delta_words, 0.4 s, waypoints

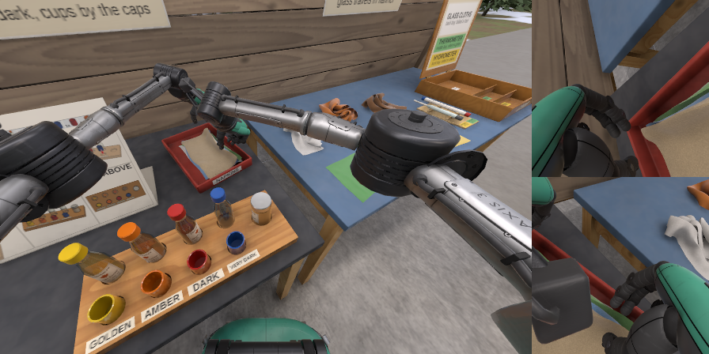R -128 349 476, -35 93 12, 55 10 83, 28, tips 15 25 124, 24 69 125, 6 68 125, -10 40 66, -22 39 59. L -249 345 625, -42 87 26, -66 -9 -75, 29, tips 15 -25 124, 24 -69 125, 7 -69 125, -10 -41 66, -21 -39 60. Base. Head 0 38. Camera 447, 0 73 68, 100 0 0

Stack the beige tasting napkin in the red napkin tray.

R left 2 up 12 near 2 tipaway 0 open 1t500499500i500500500m500500500r500500500l500500500 L left 1 up 11 near 2 tipaway 0 open 1t500500500i500500500m500500500r500500499l500500500 B500500500
